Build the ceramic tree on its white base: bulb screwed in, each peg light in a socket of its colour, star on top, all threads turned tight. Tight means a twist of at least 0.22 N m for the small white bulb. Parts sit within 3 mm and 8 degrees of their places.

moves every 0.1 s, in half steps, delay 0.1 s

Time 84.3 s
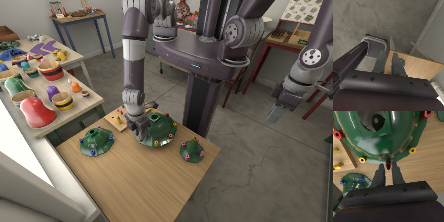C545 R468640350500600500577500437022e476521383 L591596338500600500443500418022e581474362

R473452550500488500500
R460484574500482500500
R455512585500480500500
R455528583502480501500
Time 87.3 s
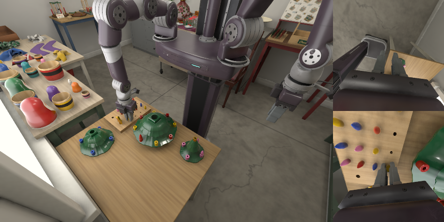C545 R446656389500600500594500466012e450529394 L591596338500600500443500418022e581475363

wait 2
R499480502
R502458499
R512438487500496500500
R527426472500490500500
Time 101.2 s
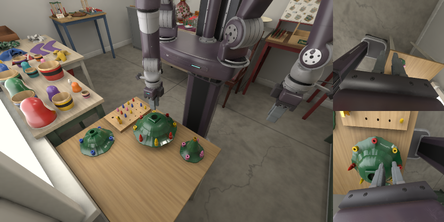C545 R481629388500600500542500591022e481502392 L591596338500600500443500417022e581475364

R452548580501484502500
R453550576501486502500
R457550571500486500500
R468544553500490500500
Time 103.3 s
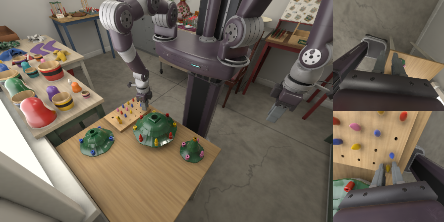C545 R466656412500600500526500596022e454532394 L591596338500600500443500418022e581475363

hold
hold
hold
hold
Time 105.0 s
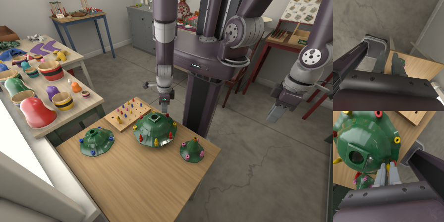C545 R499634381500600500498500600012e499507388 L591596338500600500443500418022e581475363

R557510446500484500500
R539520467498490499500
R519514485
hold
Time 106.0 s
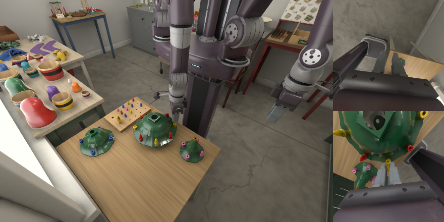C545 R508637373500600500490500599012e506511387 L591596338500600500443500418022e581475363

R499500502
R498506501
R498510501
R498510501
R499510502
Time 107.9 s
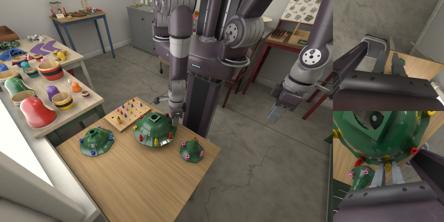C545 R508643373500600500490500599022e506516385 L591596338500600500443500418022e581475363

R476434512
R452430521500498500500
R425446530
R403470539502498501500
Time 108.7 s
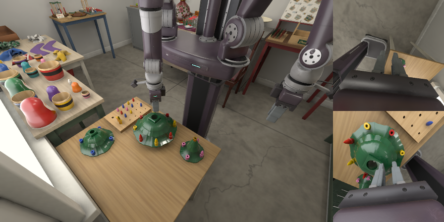C545 R479628384500600500487500599022e477502393 L591596338500600500443500417022e581475363

R394520536502498501500
R394524536501496502500
R394530534
R396536534499498502500
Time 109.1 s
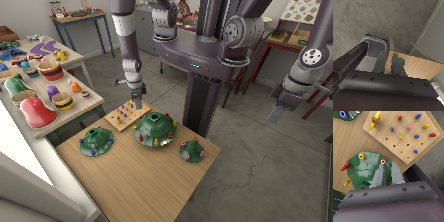C545 R459633391501600500485500599022e462506398 L591596338500600500443500417022e581475363

R398540535
R403542532499498502500
R427540522
R452532513501498502500
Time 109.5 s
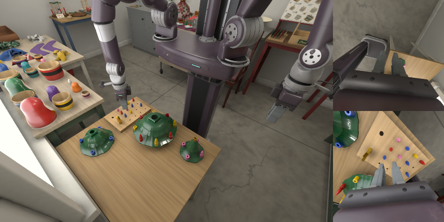C545 R437643400501600500484500599022e442517406 L591596338500600500443500418022e581475363

R476518505
hold
R496498499
hold
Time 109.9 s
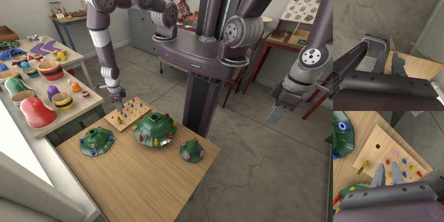C545 R433646401500600501483499599022e440520407 L591596338500600500443500418022e581475363

hold
hold
hold
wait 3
R502516501
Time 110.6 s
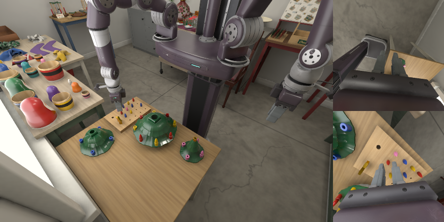C545 R432646401499600501483499599022e440520407 L591596338500600500443500418022e581475363

R502534501
R502540501
R499536502
R499522502
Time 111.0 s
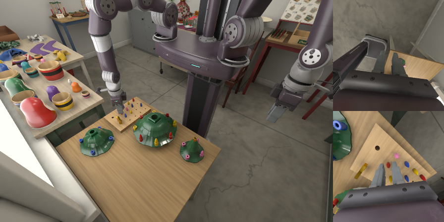C545 R433653400500600501483499599022e440528407 L591596338500600500443500418022e581475363

R499508502
hold
hold
hold
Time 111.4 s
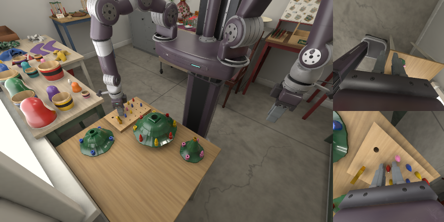C545 R433656401500600500483499599022e440529407 L591596338500600500444500417022e581475363

R501500502500500500487
hold
hold
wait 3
R502476501
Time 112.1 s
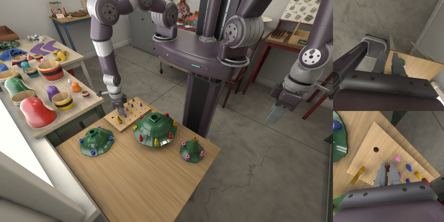C545 R433656401500600501483499599012e440529407 L591596338500600500443500418022e581475363

R504454501
R520432497
R541420495500498500500
R569432491
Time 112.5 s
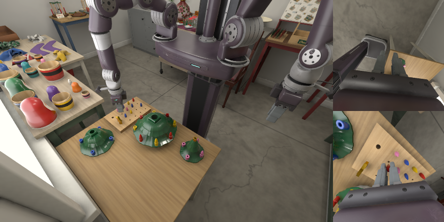C545 R435645400499600500483500598012e444516407 L591596338500600500443500418022e581475363

R595458488500496500500
R606478485500494500500
R610490486501494498500
R612496487501496498500
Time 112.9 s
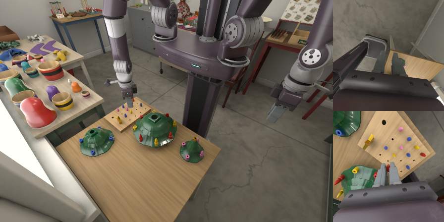C545 R455636396498600500479499598012e464510405 L591596338500600500443500418022e581475363

R610498486501496498500
R610498486499494498500
R610498486499494498500
R608500486499496498500
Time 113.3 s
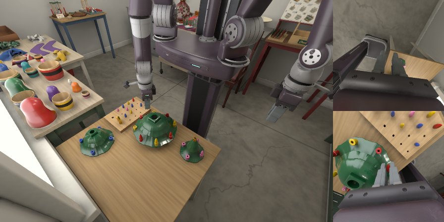C545 R478635392498600501476499597012e484509404 L591596338500600500443500418022e581475363

R603504488501496498500
R579512492501496498500
R551518496
R525514501
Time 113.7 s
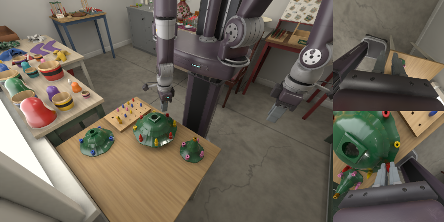C545 R495636389498600501473498596012e496510402 L592596338500600500443500418022e581475363

hold
R501500504499498498500
hold
hold
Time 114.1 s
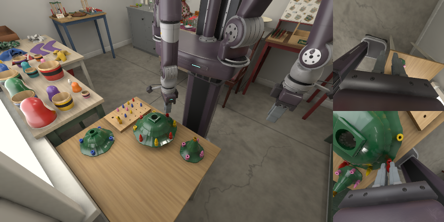C545 R499638389499600501473499596012e498511400 L591596338500600500443500418022e581475363

hold
hold
hold
R499502502
R499506504
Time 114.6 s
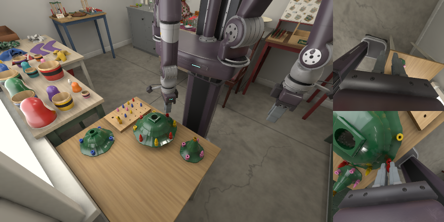C545 R499638389499600500473499596012e498511400 L591596338500600500443500418022e581475363

R499510504
R497510503
R498510501
R499510502
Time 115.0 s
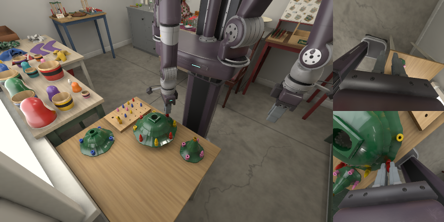C545 R498640389499600501473499596012e498513400 L591596338500600500443500418022e581475363

R499510502
R499510502
R499510502
R499510502500500500510
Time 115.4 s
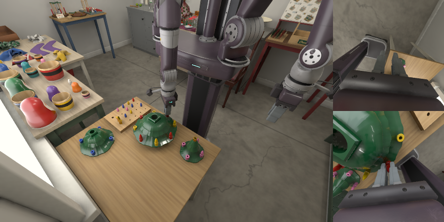C545 R499643389499600501473499596012e498516400 L591596338500600500443500418022e581475363

R499506502
R499502502
R499500502
hold
hold
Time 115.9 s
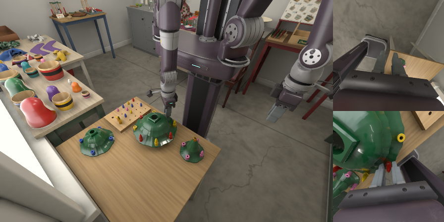C545 R499644389499600501473499596022e498517399 L591596338500600500443500418022e581475363

R499478502
R495458503499502498500
R475444507499508498500
R450444515500514500500
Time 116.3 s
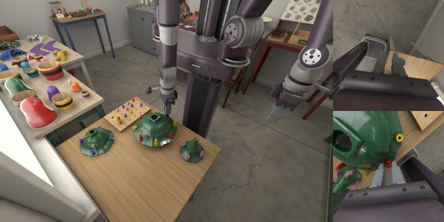C545 R498638389500600500474500597022e498513399 L591596338500600500443500418022e581475363

R423468521500522500500
R405498526500528500500
R397518526500530500500
R395524524499530502500
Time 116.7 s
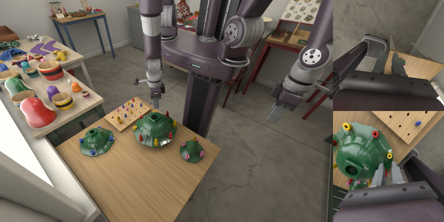C545 R478634395501600500493501600022e479507402 L591596338500600500443500417022e581475363

R397526524501530502500
R397526524501530502500
R397528524499530502500
R403532524499528502500
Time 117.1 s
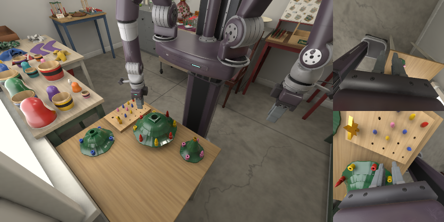C545 R460640399501600500513500599022e465512405 L591596338500600500443500417022e581475363

R427530516499520502500
R454526509501514502500
R476514503
hold
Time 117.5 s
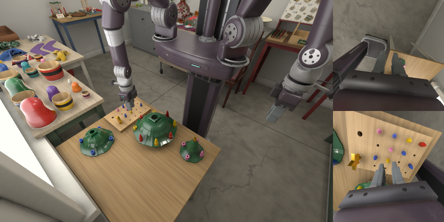C545 R447647403501600500526500597022e452519409 L591596338500600500443500418022e581475363

hold
hold
hold
hold
hold
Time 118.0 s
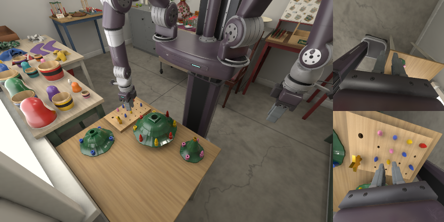C545 R446647402500600500526500597022e452520409 L591596338500600500443500418022e581475363

R499516502
R499534502498500499500
R499540502
R498536501
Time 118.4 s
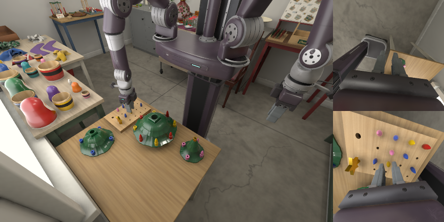C545 R446651402500600500526500597022e452523409 L591596338500600500443500418022e581475363

R499522502
R501508502
R501500502
hold
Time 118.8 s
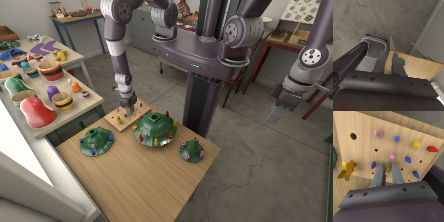C545 R446656402500600500526500597022e451529409 L591596338500600500443500418022e581475363

hold
R499498502500500500487
hold
hold
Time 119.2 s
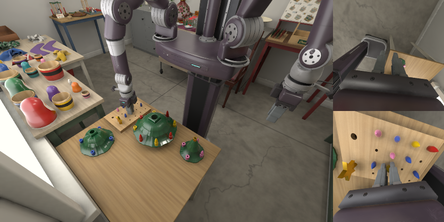C545 R446656402500600500526500597012e451529409 L591596338500600500443500418022e581475363

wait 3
R501478502
R506452502500502500500
R524430497500512500500
R546424493500522500500
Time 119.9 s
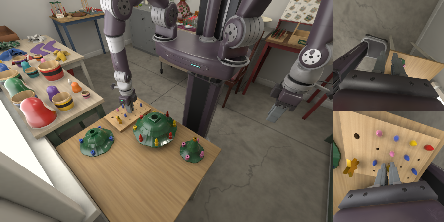C545 R447649402500600500528501596012e454520409 L591596338500600500443500418022e581475363

R564438489501530498500
R577458487501536498500
R581476486501538498500e554474464 Le499500502
R581486488499540498500e551484452 Le499500504
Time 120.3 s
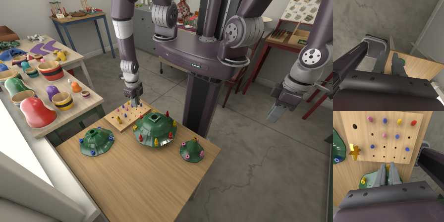C545 R460637399500600500549500587012e467510406 L591596338500600500443500418022e581475363

R578494489500540500500
R574498488500536500500
R559504490501528498500
R540508493499520498500
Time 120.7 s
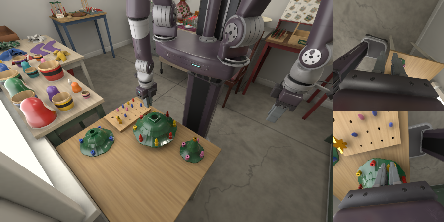C545 R475636396499600500569501572012e477508400 L591596338500600500443500418022e581475364

R520508497499512498500
hold
hold
hold
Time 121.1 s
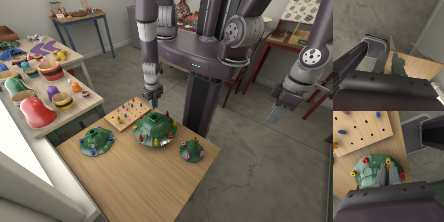C545 R480637395500600500576500565012e481510399 L591596338500600500443500418022e581475364

hold
hold
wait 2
R499504502
R499508502
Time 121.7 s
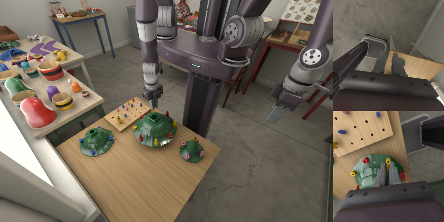C545 R480637395500600500576500565012e481510399 L591596338500600500443500418022e581475364

R499510504
R499510504
R499510502
R500510500
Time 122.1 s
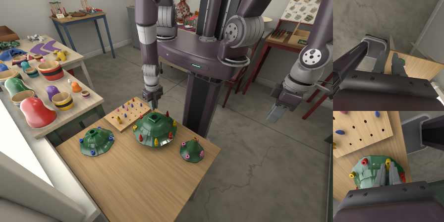C545 R480640395500600500576500565012e481513398 L591596338500600500443500418022e581475364

R499510502
R499510504
R499510502
R499510502
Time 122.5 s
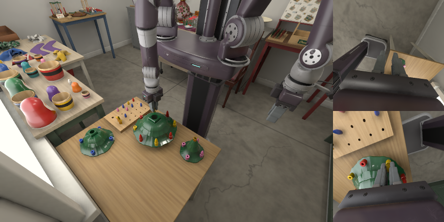C545 R480642395500600500576500565012e480515397 L591596338500600500443500418022e581475364

R499508504500500500510
R499504504
hold
hold
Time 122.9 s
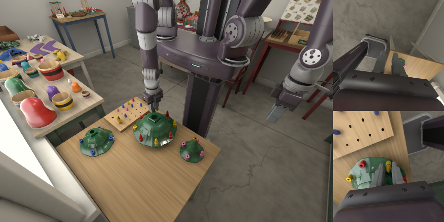C545 R480644395500600500576500565022e480516396 L591596338500600500443500418022e581475364

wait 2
R499478502
R496458507e499460510 Le499500502
R472460531500498500500e475462522
R444476557500496500500e441476531 Le499500502
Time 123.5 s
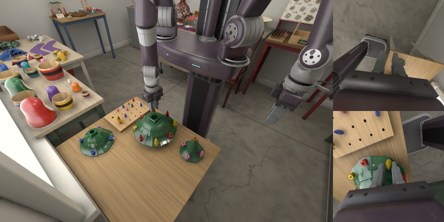C545 R479638396500600500575500566022e478510399 L591596338500600500443500418022e581475364

R427496572500496500500
R421512577499496502500
R421520579501496502500
R421522579501496502500
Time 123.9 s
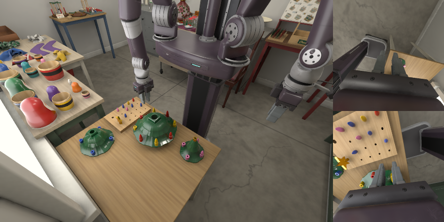C545 R466638408501600499574500568022e464510406 L591596338500600500443500418022e580475364

R423524580501496502500
R428526575501496502500
R446526557501496502500
R464526537
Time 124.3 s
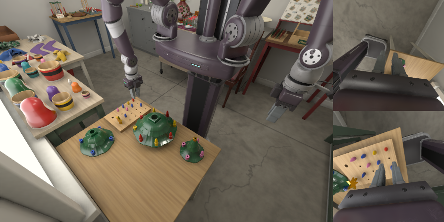C545 R448644426501600499571500570022e442517424 L591596338500600500443500417022e581475364

R482516518
hold
hold
hold
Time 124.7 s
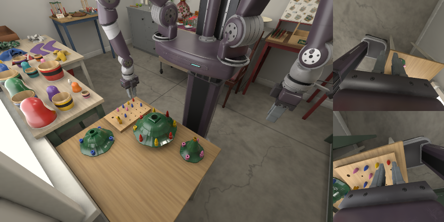C545 R445646429500600500571500571022e439519426 L591596338500600500443500418022e581475364

hold
hold
hold
R499516502
R501534502
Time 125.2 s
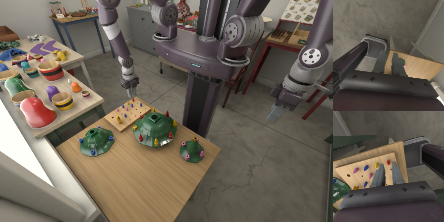C545 R445647429500600500571500570022e439521426 L591596338500600500443500418022e581475364

R501540502
R500536500
R500524500
R501510502500500500500
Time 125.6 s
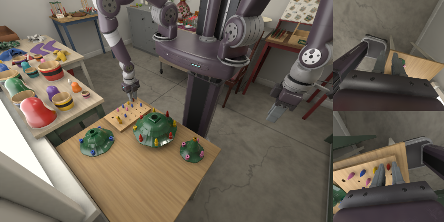C545 R445655429500600500571500570022e438529425 L591596338500600500443500418022e581475364

R501500502
hold
R500498500500500500487
hold
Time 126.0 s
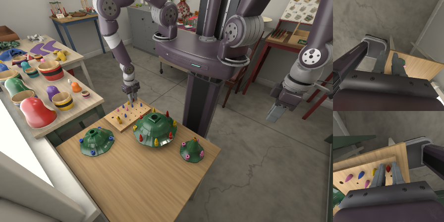C545 R445656429500600500571500570021e438529425 L591596338500600500443500418022e581475364

hold
hold
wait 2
R501478502
R503454497
